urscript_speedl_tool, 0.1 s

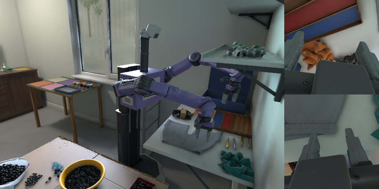R 355 550 847, 7 99 8, 87 -2 -50, 47. L 630 439 1151, -5 99 9, -90 0 -44, 94. Base. Camera 651, 1 33 94, 100 -2 0

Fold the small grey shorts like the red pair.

speedl(in_tool([-0.035, -0.001, 0.012, 0.06, -0.17, 0.02]), a=5) # right
rq_move(127) # right
speedl(in_tool([0.000, 0.000, 0.000, 0.00, 0.00, 0.00]), a=5) # left
rq_move(0) # left
set_base([0.000, 0.000, 0.00])
